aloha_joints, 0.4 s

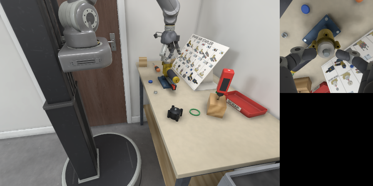R joints -43 34 -34 116 20 43 -60, 534 120 985, 3 0 -100, 80 60 3, 39, tips 0 -32 158, 30 121 160, 0 30 160, -30 123 159. Torso joints 861. Base. Camera 121 -681 1295, 22 81 -54, 96 -27 -1
[-0.756, 0.599, -0.600, 2.025, 0.352, 0.750, -1.043, 0.25, 0.000, -0.032, 0.158, 0.030, 0.121, 0.160, 0.000, 0.030, 0.160, -0.030, 0.123, 0.159, 0.861, 0.000, 0.000, 0.000]

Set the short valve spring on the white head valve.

[-0.758, 0.596, -0.603, 2.025, 0.348, 0.754, -1.041, 0.25, 0.000, -0.032, 0.158, 0.030, 0.125, 0.156, 0.000, 0.030, 0.160, -0.030, 0.126, 0.156, 0.861, 0.000, 0.000, 0.000]
